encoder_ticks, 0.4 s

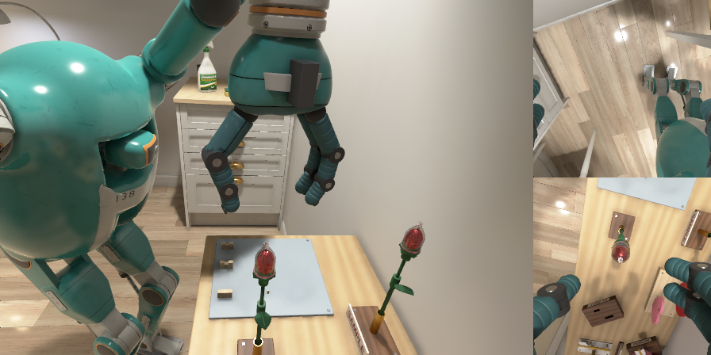R joints 146 70 -103 84 122 -96 4, 518 -231 321, 0 0 -100, 80 60 0, 69, tips 0 -44 146, 12 42 147, -12 43 147. L joints 150 2 83 100 -128 -114 7, 363 354 407, 0 0 -100, 0 -100 0, 126, tips 0 75 145, 12 -74 147, -12 -74 147. Torso joints 417. Base. Camera 570 -473 477, -20 85 -49, 96 27 7
3710,2840,876,3006,3438,951,2097,69,0,-44,146,12,42,147,-12,43,147,3755,2069,2997,3187,587,748,2127,126,0,75,145,12,-74,147,-12,-74,147,417,0,0,2048

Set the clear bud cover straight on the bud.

3718,2835,881,2988,3441,934,2092,70,0,-44,146,12,43,147,-12,43,147,3756,2069,2997,3187,587,748,2127,126,0,75,145,12,-74,147,-12,-74,147,417,0,0,2048
